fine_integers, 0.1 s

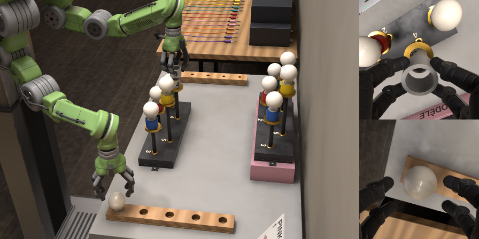R 391 -376 107, 0 0 -100, 94 35 0, 61, tips 19 -39 146, 18 38 146, -18 39 147, -18 -39 146. L 482 167 259, 0 0 -100, 49 87 0, 24, tips 19 20 146, 18 -19 146, -18 -20 146, -18 21 146. Base. Camera 844 -1428 1121, -18 81 -56, 98 19 -4
39080,-37570,10708,17900,25809,27,6127,1883,-3889,14612,1842,3838,14622,-1842,3862,14652,-1842,-3888,14642,48218,16660,25935,8004,30369,34,2394,1859,2046,14560,1842,-1948,14558,-1842,-1971,14558,-1842,2123,14598,0,0,0

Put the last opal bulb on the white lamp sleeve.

39071,-37561,10721,17907,25819,20,6179,1881,-3846,14580,1842,3872,14625,-1842,3855,14630,-1842,-3894,14610,48119,16649,25567,8025,30405,-54,914,1815,1197,14291,1842,-692,14092,-1842,-734,14099,-1842,686,14112,-4,1,-2
